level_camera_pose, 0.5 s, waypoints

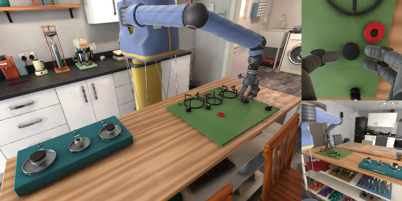R 604 553 989, 0 100 -1, 88 1 47, 48, tips 0 -36 159, 15 34 160, -15 34 160. Base. Camera 584, -3 47 88, 100 7 0
R651638497500600499588501547048t500500500i500500500m500500500 B500500500

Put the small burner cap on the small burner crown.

R650640497500600499588501547038t500505500i500495500m500495500
